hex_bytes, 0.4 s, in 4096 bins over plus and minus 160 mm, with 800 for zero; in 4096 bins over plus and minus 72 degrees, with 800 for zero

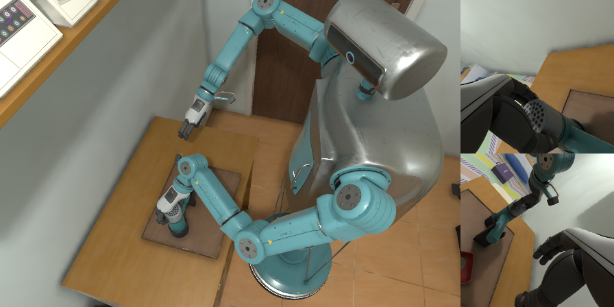R -147 850 691, -31 95 -3, -48 -18 -86, 63, tips 15 8 125, 21 86 126, 4 85 126. L -197 933 406, 0 100 0, 73 0 68, 49, tips 16 -14 124, 22 -78 125, 4 -79 125. Base. Camera 1107, 0 82 57, 100 0 0

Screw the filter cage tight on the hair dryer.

80080080080080080058C8008008008008008008008008008048078067FE7FBBAAA488037ED7F780182D7F27FC82E7FC800800800
